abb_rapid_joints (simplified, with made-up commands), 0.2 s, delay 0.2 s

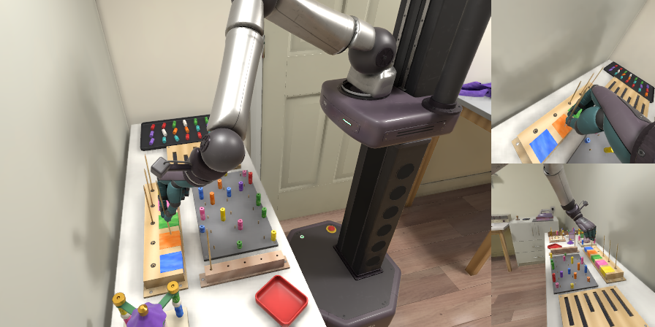R joints 1 65 46 84 84 -72 -25, 640 170 114, 31 13 -94, 38 -92 0, 0, tips 16 39 125, 17 53 126, 7 44 69, -10 41 61, -21 40 55. Torso joints 756. Base. Camera 614 699 611, -23 -78 -59, -96 29 -1
MoveAbsJ [0.9,65.3,45.9,83.8,84.3,-72.1,-25.3], v10, fine, tool0;
g_MoveTo 0.0;
Set_thumb [15.6,39.1,124.6];
Set_index [16.8,53.3,126.2];
Set_middle [6.6,43.6,68.5];
Set_ring [-9.7,41.3,60.6];
Set_little [-21.2,40.3,55.3];
Set_torso [755.6];
Set_base [0.0,0.0,0.0];

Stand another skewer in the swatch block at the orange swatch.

MoveAbsJ [0.0,69.0,44.6,75.4,83.7,-70.2,-30.1], v200, fine, tool0;
Set_thumb [16.1,44.0,122.8];
Set_index [17.4,47.5,124.3];
Set_middle [6.6,43.6,68.4];
Set_ring [-9.7,41.4,60.2];
Set_little [-20.9,40.3,55.3];
Set_base [-0.1,0.0,0.0];
